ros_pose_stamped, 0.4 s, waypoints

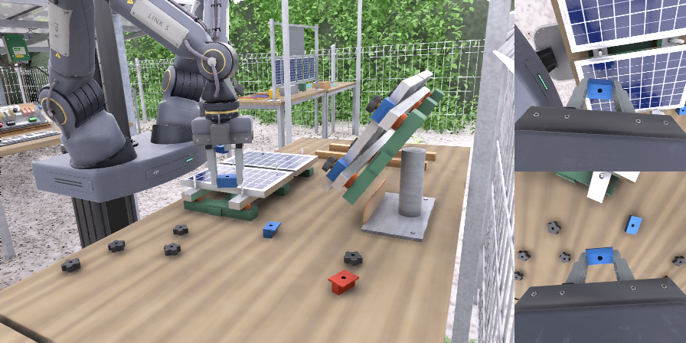R 485 -189 136, 0 0 -100, 90 43 0, 39. L 300 58 135, 0 0 -100, 97 -23 0, 39. Base. Camera 907 -782 362, -49 82 -29, 87 50 -5
right_pose: {position: {x: 0.4853, y: -0.1893, z: 0.1358}, orientation: {x: 0.533, y: 0.846, z: -0.001, w: 0.002}}
right_gripper: {position: 0.0395}
left_pose: {position: {x: 0.2998, y: 0.0580, z: 0.1355}, orientation: {x: 0.786, y: 0.619, z: -0.001, w: 0.001}}
left_gripper: {position: 0.0395}
base: {forward: 0.0000, left: 0.0000, turn_left: 0.000}

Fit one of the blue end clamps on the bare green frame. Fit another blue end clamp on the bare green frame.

right_pose: {position: {x: 0.4479, y: -0.0833, z: 0.1634}, orientation: {x: 0.703, y: 0.711, z: -0.001, w: 0.000}}
right_gripper: {position: 0.0296}
left_pose: {position: {x: 0.3057, y: 0.2216, z: 0.1493}, orientation: {x: 0.728, y: 0.685, z: 0.001, w: 0.001}}
left_gripper: {position: 0.0000}
base: {forward: 0.0000, left: 0.0001, turn_left: 0.000}
